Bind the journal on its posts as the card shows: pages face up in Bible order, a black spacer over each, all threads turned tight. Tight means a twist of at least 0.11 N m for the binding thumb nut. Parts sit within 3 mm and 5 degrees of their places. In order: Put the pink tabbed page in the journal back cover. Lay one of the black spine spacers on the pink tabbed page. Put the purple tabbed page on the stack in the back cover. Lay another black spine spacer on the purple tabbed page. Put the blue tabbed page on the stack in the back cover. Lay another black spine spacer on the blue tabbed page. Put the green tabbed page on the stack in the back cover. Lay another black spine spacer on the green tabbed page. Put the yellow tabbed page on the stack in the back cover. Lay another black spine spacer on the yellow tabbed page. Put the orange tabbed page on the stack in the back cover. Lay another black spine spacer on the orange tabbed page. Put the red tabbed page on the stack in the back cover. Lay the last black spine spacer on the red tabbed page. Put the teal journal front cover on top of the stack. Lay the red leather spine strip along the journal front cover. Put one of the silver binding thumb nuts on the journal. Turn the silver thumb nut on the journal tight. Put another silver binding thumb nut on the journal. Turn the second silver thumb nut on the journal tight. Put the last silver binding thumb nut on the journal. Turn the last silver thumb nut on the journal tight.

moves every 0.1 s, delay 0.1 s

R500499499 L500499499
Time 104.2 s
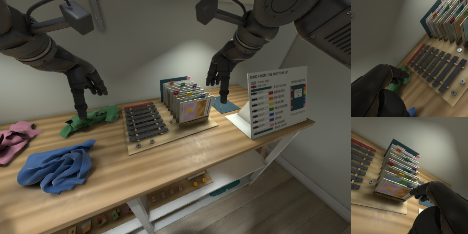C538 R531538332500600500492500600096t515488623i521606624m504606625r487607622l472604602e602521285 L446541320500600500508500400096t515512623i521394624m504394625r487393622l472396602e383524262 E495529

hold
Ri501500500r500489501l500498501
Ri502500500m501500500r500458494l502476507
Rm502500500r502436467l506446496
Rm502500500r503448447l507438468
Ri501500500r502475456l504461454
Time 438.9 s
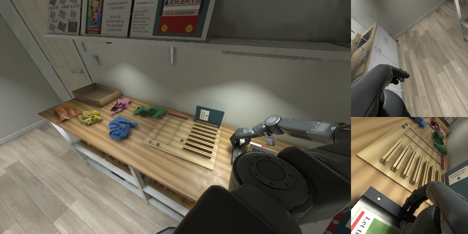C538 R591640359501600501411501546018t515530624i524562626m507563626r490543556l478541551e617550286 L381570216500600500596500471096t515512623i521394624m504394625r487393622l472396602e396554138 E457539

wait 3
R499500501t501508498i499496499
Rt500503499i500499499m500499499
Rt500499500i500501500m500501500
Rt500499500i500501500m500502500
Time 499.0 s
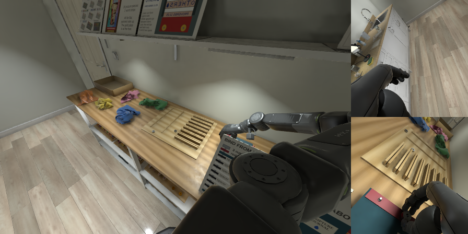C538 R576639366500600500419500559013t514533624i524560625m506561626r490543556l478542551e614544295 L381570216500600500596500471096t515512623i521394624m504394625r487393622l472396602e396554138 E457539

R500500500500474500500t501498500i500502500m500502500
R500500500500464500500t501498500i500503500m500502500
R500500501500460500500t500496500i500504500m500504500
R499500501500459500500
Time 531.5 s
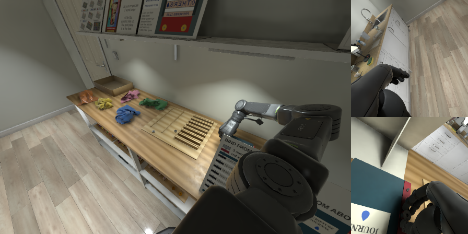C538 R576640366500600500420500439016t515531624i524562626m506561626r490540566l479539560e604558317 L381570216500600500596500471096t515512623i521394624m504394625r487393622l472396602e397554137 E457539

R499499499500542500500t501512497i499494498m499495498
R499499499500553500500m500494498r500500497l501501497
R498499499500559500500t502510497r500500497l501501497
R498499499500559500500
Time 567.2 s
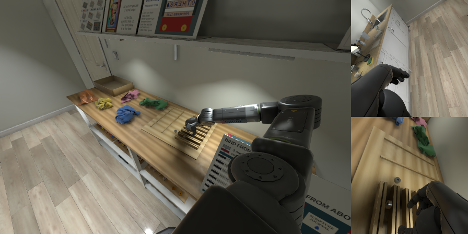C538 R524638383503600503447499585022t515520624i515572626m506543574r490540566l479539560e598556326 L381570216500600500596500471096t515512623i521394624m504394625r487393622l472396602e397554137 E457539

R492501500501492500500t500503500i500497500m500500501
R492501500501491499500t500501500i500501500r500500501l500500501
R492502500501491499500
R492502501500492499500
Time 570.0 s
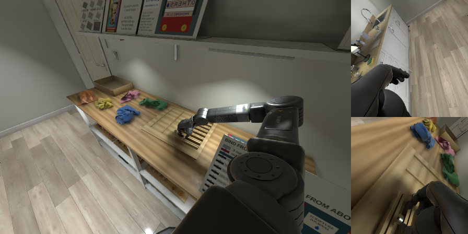C538 R514643383505600507418500557018t515524624i515570625m506543574r490540566l478539560e592560332 L381570216500600500596500471096t515512623i521394624m504394625r487393622l472396602e397554137 E457539

R499505500
R499505501
R499505501
R500505500
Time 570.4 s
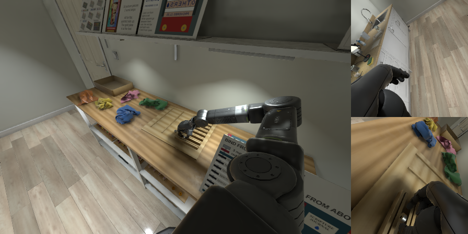C538 R514645382505600507418500557018t515524624i515570625m506543574r490540566l478539560e591560332 L381570216500600500596500471096t515512623i521394624m504394625r487393622l472396602e397554137 E457539

R500505500
R500505500
R499505501
R499504501
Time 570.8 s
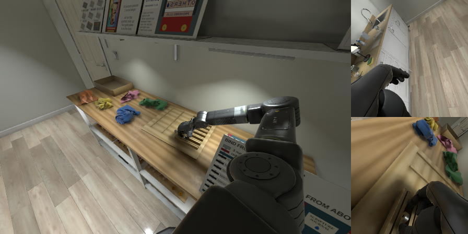C538 R514648382505600507418500557018t515524624i515570625m506543574r490540566l478539560e591561333 L381570216500600500596500471096t515512623i521394624m504394625r487393622l472396602e397554137 E457539

R499503500
R499502500
R499502500
R500502500
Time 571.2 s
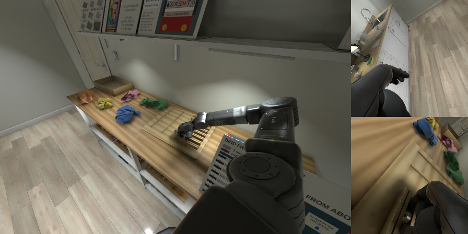C538 R514649382505600507418500557018t515524624i515570625m506543574r490540566l478539560e590562333 L381570216500600500596500471096t515512623i521394624m504394625r487393622l472396602e397554137 E457539

hold
hold
hold
Rt500504500i500495500
hold
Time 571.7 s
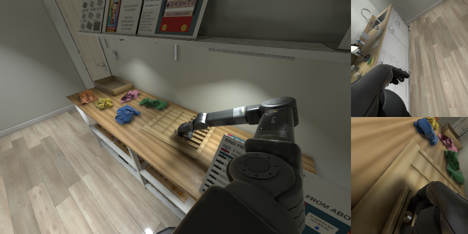C538 R514650382505600507418500557017t515524624i515569626m506543574r490540566l478539560e590562333 L381570216500600500596500471096t515512623i521394624m504394625r487393622l472396602e397554137 E457539

Rt500504500i500495500
Rt500504500i500494500
Rt500504500i500495500
Ri500494500
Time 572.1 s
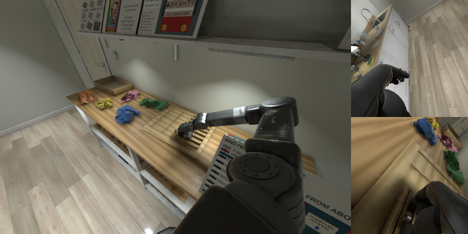C538 R514650382505600507418500557009t515529624i515563626m506543574r490540566l478539560e590562333 L381570216500600500596500471096t515512623i521394624m504394625r487393622l472396602e397554137 E457539

Rt500499500i500498500
Rt500504499i501494498m500500499r500500499l500500499
Rt500507498i501492497m500500497r500500497l501500497
Ri501494498
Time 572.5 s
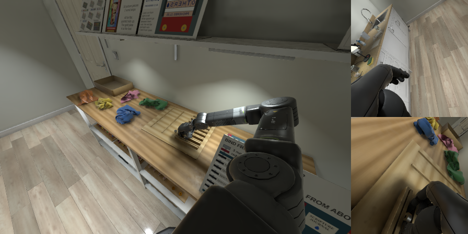C538 R514650382505600507418500557008t515529624i516560626m506543574r490540566l478539559e590562333 L381570216500600500596500471096t515512623i521394624m504394625r487393622l472396602e397554137 E457539

Rt501509498i501494498m500500497r500500497
Rm500500497r500500497l501500497
Rm500500497
Ri501493498m500500497r500500497
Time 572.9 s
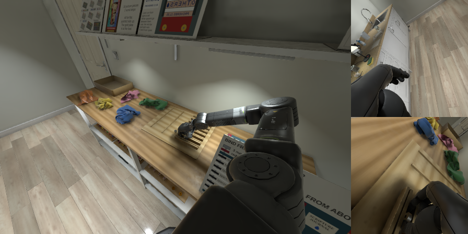C538 R514650382505600507418500557007t515530624i516560625m506544570r490540562l479539556e590562333 L381570216500600500596500471096t515512623i521394624m504394625r487393622l472396602e397554137 E457539

Rm500500497r500500497l500501498
hold
R499497501m500500497r500501498
R499495501l500501499
R499491500
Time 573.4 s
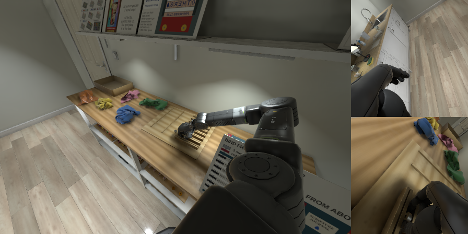C538 R514649383505600507418500557007t515530624i516560625m506544566r491540559l479540553e590562333 L381570216500600500596500471096t515512623i521394624m504394625r487393622l472396602e397554137 E457539

R499488500m500501499r499501499
R499486500
R500487500
R500489500
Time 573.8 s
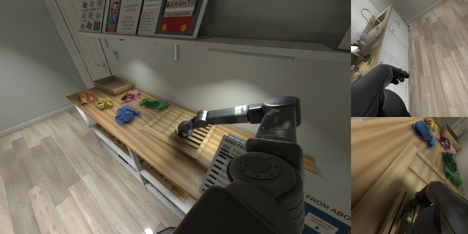C538 R514645382505600507418500557007t515530624i516561625m506545565r490541558l479541553e591560332 L381570216500600500596500471096t515512623i521394624m504394625r487393622l472396602e397554137 E457539

R499491501
R499494501
hold
R499499500
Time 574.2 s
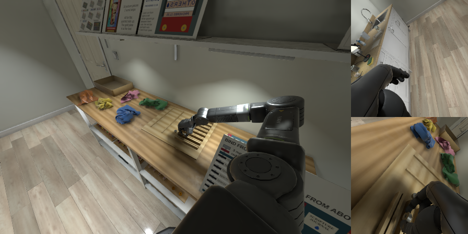C538 R514642383505600507418500557007t515530624i516561625m506545564r490541558l479541553e592559331 L381570216500600500596500471096t515512623i521394624m504394625r487393622l472396602e397554137 E457539

hold
hold
R498500504502500499500
R496500509504501498500
R494500514506501496500
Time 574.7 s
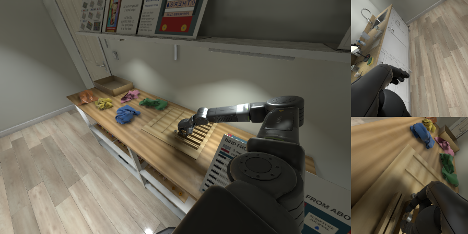C538 R514642384506599508418500557007t515530624i516561625m506545564r490541558l479541553e592560331 L381570216500600500596500471096t515512623i521394624m504394625r487393622l472396602e397554137 E457539

R493500518508501494500
R492500520509500493500
R492500520510500493500
R492500520510501493500
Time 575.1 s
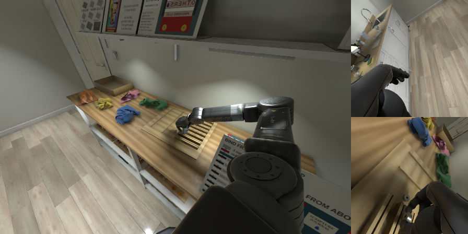C538 R511642391514597519418500557007t515530624i516561625m506545564r490541558l479541553e588562334 L381570216500600500596500471096t515512623i521394624m504394625r487393622l472396602e397554137 E457539

R492501520509501493500
R492501520509501493500
R493501520510500493500e484505510
R493501520510500494500
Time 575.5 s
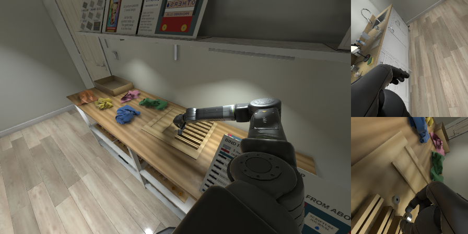C538 R509642399523592531419501559007t515530624i516561625m506545564r490541558l479541553e583565338 L381570216500600500596500471096t515512623i521394624m504394625r487393622l472396602e397554137 E457539

R492500520510500494500
R493501520509501493500
R493501520509501493500
R493502520509501493500
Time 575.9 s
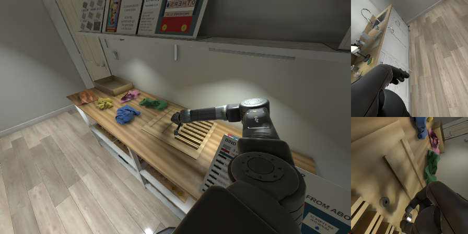C538 R506643409533584544419501559007t515530624i516561625m506545564r490541558l479541553e574569343 L382570216500600500596500471096t515512623i521394624m504394625r487393622l472396602e397554137 E457539

R493504518509500494500
R495509513507500496500
R497513507504500497500
R499513503
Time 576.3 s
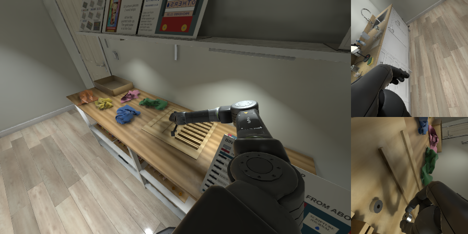C538 R505646415538577551420500559007t515530624i516561625m506545564r490541558l479541553e569573344 L382570216500600500596500471096t515512623i521394624m504394625r487393622l472396602e397554137 E457539

R500510501
R500506500
hold
hold
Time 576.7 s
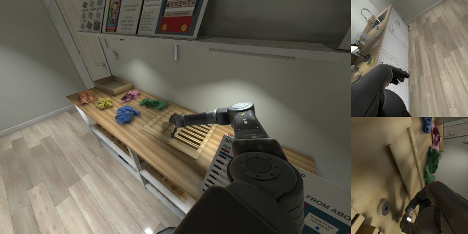C538 R504649415538577551420501559007t515530624i516561625m506545564r490541558l479541553e568574345 L382570216500600500596500471096t515512623i521394624m504394625r487393622l472396602e397554137 E457539

hold
Re498496502
R500499500e497492503
Re494489505
Re494488505
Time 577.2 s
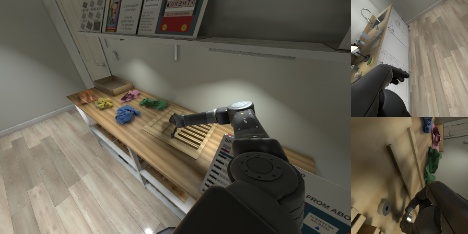C538 R505649415538577551420500559007t515530624i516561625m506545564r490541558l479541553e567573345 L382570216500600500596500471096t515512623i521394624m504394625r487393622l472396602e397554137 E457539

Re495488504
Re494489504
Re493489504
hold
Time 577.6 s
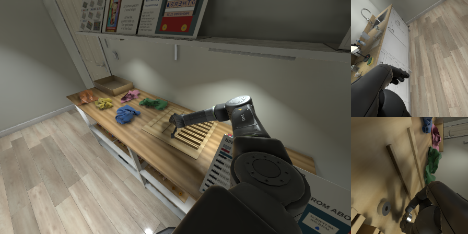C538 R505649415538577551420500559007t515530624i516561625m506545564r490541558l479541553e565568347 L382570216500600500596500471096t515512623i521394624m504394625r487393622l472396602e397554137 E457539

hold
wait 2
R500500500
hold
R500501500
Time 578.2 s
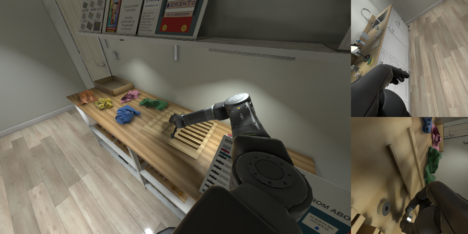C538 R505649415538577551420501559007t515530624i516561625m506545564r490541558l479541553e564567348 L382570216500600500596500471096t515512623i521394624m504394625r487393622l472396602e397554137 E457539

R500501500
R500501500t502508498i501493498r500501499
R499501500
hold
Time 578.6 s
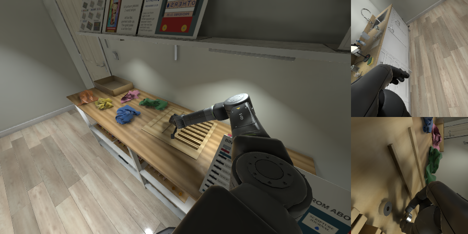C538 R505650415538577551420501559007t516530624i516561625m506545564r490542557l479541552e564567348 L381570216500600500596500471096t515512623i521394624m504394625r487393622l472396602e397554137 E457539

Rt501506499i501495499
Rt500502500i500498500
Rt500499500i500501500
Rt500498500
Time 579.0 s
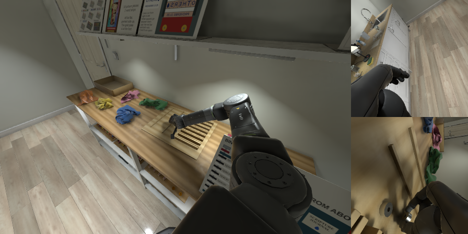C538 R504650415538577551420501559008t516530625i516562626m506545564r490542557l479541552e563567348 L382570216500600500596500471096t515512623i521394624m504394625r487393622l472396602e397554137 E457539

Rt500498500i500502500
Rt500498500i500502500
Rt499495500i499507500m500500502r500499501l500500501
Rt499494500i499508500m500499505r500498503l500500503
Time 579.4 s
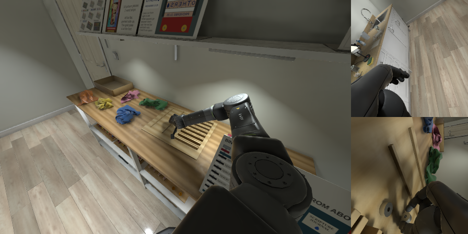C538 R504650415538577551420501559013t516527625i516565626m506545565r490542557l479541553e563567348 L381570216500600500596500471096t515512623i521394624m504394625r487393622l472396602e397554137 E457539

Rm500500504r500499506l500499503
Rm500499506r500499505l500499503
Rm500500505r500500504
Rm500499504l500500502
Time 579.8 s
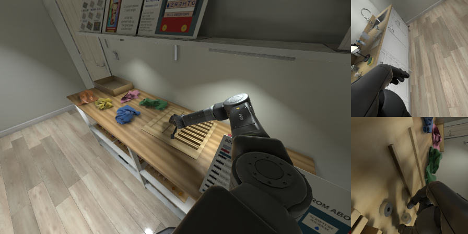C538 R504650415538577551420501559020t515522625i515571626m506544571r490540563l478540556e563567348 L382570216500600500596500471096t515512623i521394624m504394625r487393622l472396602e397554137 E457539

Rm500500502r500500502
Rm500500501r500500502l500500502
R500499500
R500495500m500500501
R500490500500501501500t500499500i500501500l501500501
R500486500499502502500t500493500i500507500e504491500
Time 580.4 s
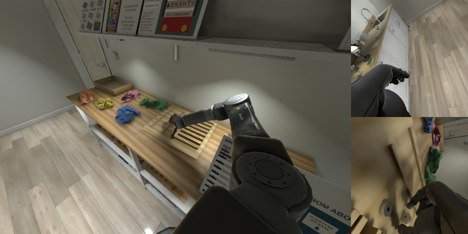C538 R504649415538577551420500559020t515522625i515571626m507543574r490540566l478540558e564567347 L382570216500600500596500471096t515512623i521394624m504394625r487393622l472396602e397554137 E457539

R500486500497503504500t500487500i500512500l501499501
R500489500495505506500t500483500i500516500
R501494500494506507500t500482500i500518500
R500497501494506507500t500482499i500518499
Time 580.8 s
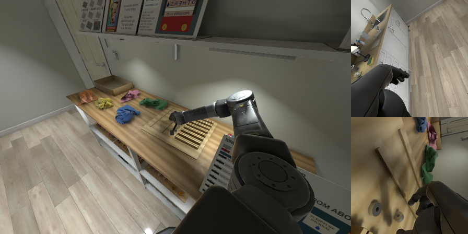C538 R504644415536581547422499563037t515511625i515583626m507543574r490540566l479539560e566563347 L382570216500600500596500471096t515512623i521394624m504394625r487393622l472396602e397554137 E457539

R500498501494506507500t500482498i501517497
R500497501494506507500
R500497501494506507500t500494499
R500497501494506507500i500502500
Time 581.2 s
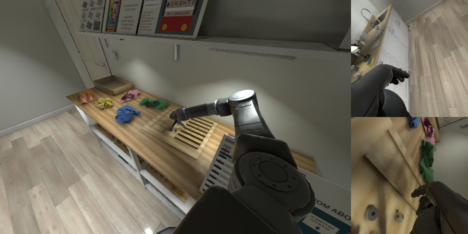C538 R504644415531587537428497569070t515489623i515604624m507543574r490540566l479539560e566563347 L382570216500600500596500471096t515512623i521394624m504394625r487393622l472396602e397554137 E457539

R501497500494506507500
R501497500495506507500
R501497501495506507500
R500498501494506507500
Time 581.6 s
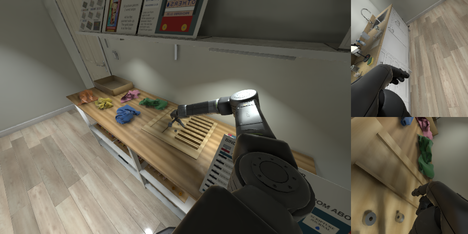C538 R504643415525593527434496575072t515488623i516606624m507543574r490540566l479539560e567562347 L382570216500600500596500471096t515512623i521394624m504394625r487393622l472396602e397554137 E457539

R500497501494506507500
R500497500494506507500
R500497500494506507500
R501498500494506507500
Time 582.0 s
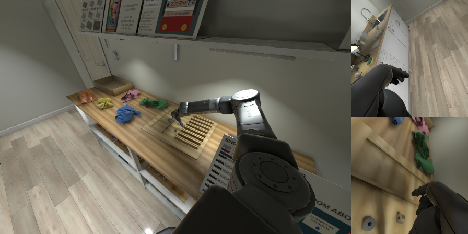C538 R504642415518597518442496581072t515488623i516606624m507543574r490540566l479539560e568562346 L382570216500600500596500471096t515512623i521394624m504394625r487393622l472396602e397554137 E457539

R501498501494506507500
R501498501494506507500
R500497501494506507500
R501497500495506507500
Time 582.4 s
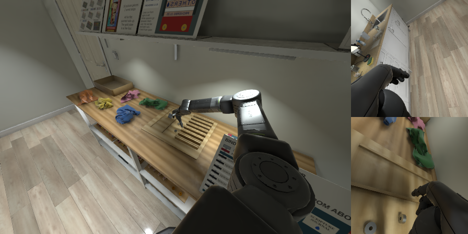C538 R504642415508599507450498587072t515488623i516606624m507543574r490540566l479539560e569562346 L382570216500600500596500471096t515512623i521394624m504394625r487393622l472396602e397554137 E457539

R501498500495506506500
R501499500496505505500
R500499500497503503500
hold
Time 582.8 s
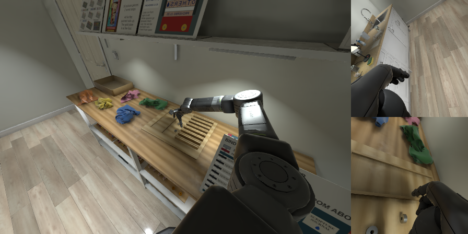C538 R504641415501600501456500590072t515488623i516606624m507543574r490540566l479539560e570562346 L382570216500600500596500471096t515512623i521394624m504394625r487393622l472396602e397554137 E457539

hold
hold
Rm500500501
Ri502500500m499501511
Ri505500501m498514535
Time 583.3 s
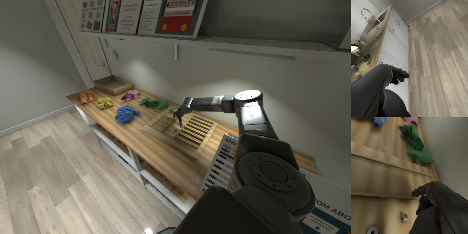C538 R504641415500600500457500590072t515488623i516606624m506543575r490540566l479539560e570562346 L382570216500600500596500471096t515512623i521394624m504394625r487393622l472396602e397554137 E457539

Ri507500501m499537547
Ri506500501m501558538
Rm502545517
Rm501528502
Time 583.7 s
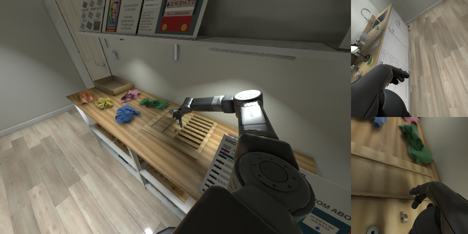C538 R504641415500600500457500590094t515488623i523606624m506587626r490540566l479539560e570562346 L382570216500600500596500471096t515512623i521394624m504394625r487393622l472396602e397554137 E457539

Rm500512499
hold
Rt500505501i500495500m500492500
R499499501500501500500t500510501i500489500m500488500
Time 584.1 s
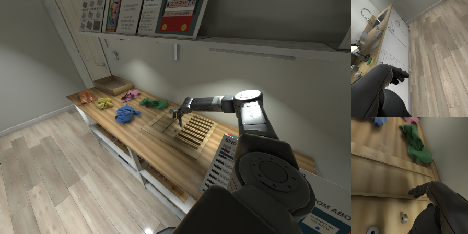C538 R504641415500600500457500590096t515488623i523604625m506606625r490540566l479539560e570562346 L382570216500600500596500471096t515512623i521394624m504394625r487393622l472396602e397554137 E457539

R499499501500502500500t500512501i500490500m500488500
R499500501500502500500t500513500i500494499m500489500
R500500501500503500500t500512500i500493499m500488500
R500500502500503500500t500512500i500489500m500488500e496497502
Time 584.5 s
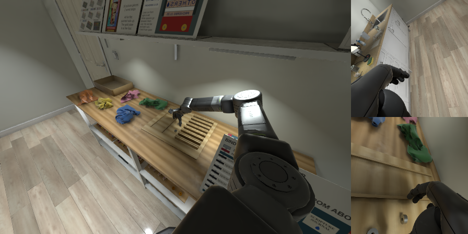C538 R504641415500600500459500591073t515503624i523592626m506590625r490540566l479539560e569562346 L382570216500600500596500471096t515512623i521394624m504394625r487393622l472396602e397554137 E457539

R499500502500503500500t500513500i500489500m500488500
R498500502500503500500t500511500i501488500m500488500
R499500502500504500500t500510500i500488500m500488500
R499500502500504500500t500509500i500488500m500495500
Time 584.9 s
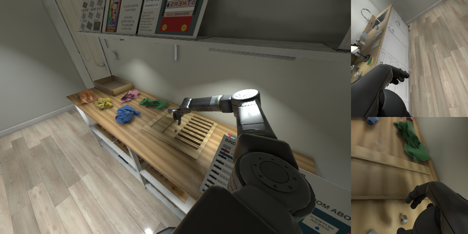C538 R504642416500600499463500593044t515517624i524578626m506574625r490540566l479539560e568562346 L382570216500600500596500471096t515512623i521394624m504394625r487393622l472396602e397554137 E457539

R499500502501503500500t500502500i500494500m500496500
R499500502501503500500t500503500i500497500
R500500502500503500500t500500499i500499500
R500500502500503500500t500507499i500495499m500496499r500500499l500500499
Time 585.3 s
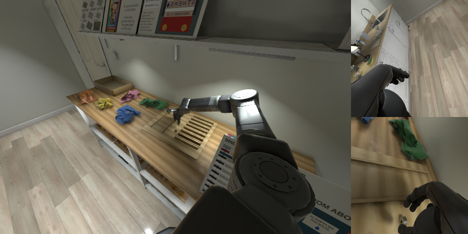C538 R503642417499600500468500595032t515522624i524569626m506569625r490540566l479539560e567562347 L382570216500600500596500471096t515512623i521394624m504394625r487393622l472396602e397554137 E457539

R499500502500503500500t499500500i500499500m500499500r500500501l500500501
R499500502500503500500t500505499i500497499m500497499r500500499l500500499
R499500502500504500500t500499500i500502500m500502500r500500501l500500501
R499500501500504500500
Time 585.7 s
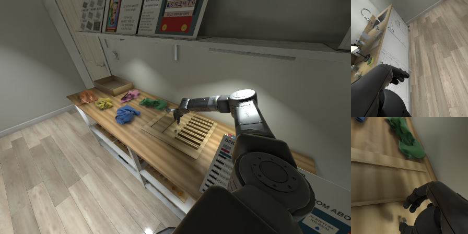C538 R503642418499600500472500596025t515526624i524566625m506566625r490540566l479539559e566562347 L382570216500600500596500471096t515512623i521394624m504394625r487393622l472396602e397554137 E457539

R499500501500503499500t500499501
R499500502500503499500
R499500502500503500500
R500500502500503500500
